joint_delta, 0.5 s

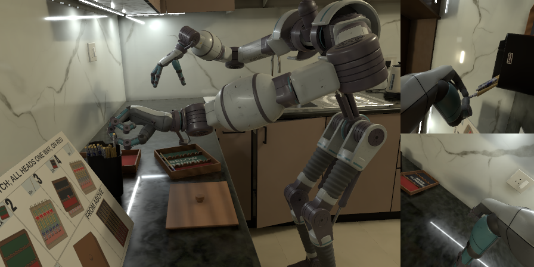R joints 74 65 -40 121 -124 82 -135, 677 -332 1066, 0 0 -100, 100 0 0, 119, tips 21 -14 152, 30 130 154, 6 130 155. L joints 100 63 -99 97 -35 -48 79, 904 444 1019, 78 49 -38, -61 49 -62, 0, tips 24 -48 133, 27 -68 136, 9 -55 80. Torso joints 470. Base. Camera 814 1361 1284, -16 -95 -28, -98 18 -4

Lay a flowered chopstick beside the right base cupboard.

R501500500500500501500500 L535530503515574523447500t500497499i500503498m500500500 B500500500
